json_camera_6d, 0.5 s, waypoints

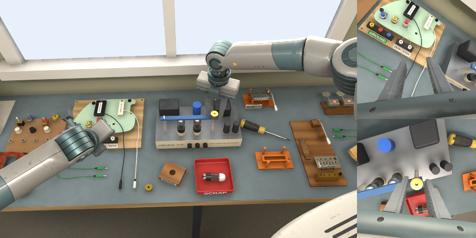R 128 -20 1011, 3 61 79, 93 28 -25, 36. L -240 61 928, 2 0 100, 75 -66 -1, 44. Base. Camera 957, -3 -61 -79
{"right": {"position": [0.128, -0.020, 1.011], "rotation": [0.377, -0.739, 0.558, 0.926, 0.283, -0.251], "gripper": 0.036}, "left": {"position": [-0.240, 0.061, 0.928], "rotation": [-0.663, -0.748, 0.013, 0.748, -0.663, -0.010], "gripper": 0.044}, "base": [0.000, 0.000, 0.000]}

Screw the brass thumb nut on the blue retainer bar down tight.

{"right": {"position": [0.128, -0.020, 1.011], "rotation": [-0.762, -0.499, 0.414, 0.647, -0.614, 0.452], "gripper": 0.036}, "left": {"position": [-0.240, 0.061, 0.929], "rotation": [-0.663, -0.748, 0.013, 0.748, -0.663, -0.010], "gripper": 0.044}, "base": [0.000, 0.000, 0.000]}
